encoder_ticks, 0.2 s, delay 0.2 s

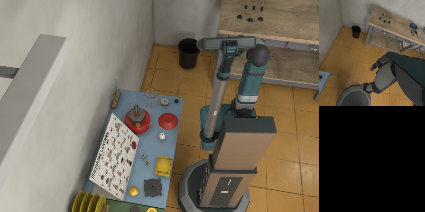R joints 1 -1 131 35 36, 430 28 380, -25 36 -90, 78 -48 -41, 30, tips 15 16 124, 15 77 125, 6 44 74. Torso joints 785. Base. Camera -873 407 1763, 58 2 -81, 2 -100 0
2055,2032,3540,2445,2460,30,15,16,124,15,77,125,6,44,74,785,0,0,2048

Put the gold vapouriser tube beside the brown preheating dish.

2053,2033,3540,2444,2461,30,15,16,124,15,78,125,6,44,74,785,0,0,2170
